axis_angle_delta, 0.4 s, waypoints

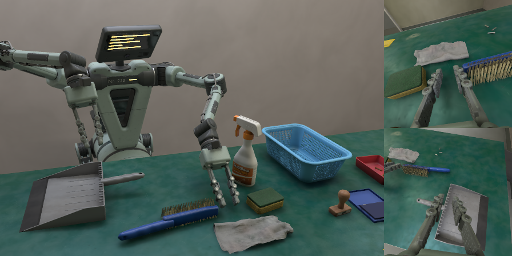R 700 -212 189, 62 8 -78, -3 -99 -13, 24. L 898 128 35, 83 -6 -55, -7 -100 0, 30. Camera 1557 -295 595, -83 38 -40, 40 92 4

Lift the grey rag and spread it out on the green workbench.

right position: 0.0 0.0 0.0
left position: -0.2 -3.2 -0.5; rotation: 0.07 0.29 -0.95 2.3
